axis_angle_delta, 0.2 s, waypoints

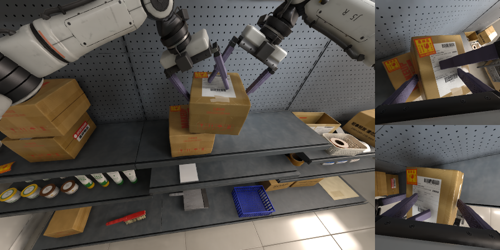R 584 -100 1177, 5 46 -89, -1 -89 -46, 128. L 557 -24 1175, 26 -47 -85, -16 -88 44, 128. Base. Head 5 41. Camera 155 7 1371, 75 6 -66, 8 -100 0

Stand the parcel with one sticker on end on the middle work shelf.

right position: -0.2 0.8 0.4; rotation: 0.99 -0.08 0.09 1.9
left position: -0.4 -0.8 0.4; rotation: -0.82 -0.19 -0.54 1.8
base: -0.6 0.0 -2.7
head: -0.5 -0.9
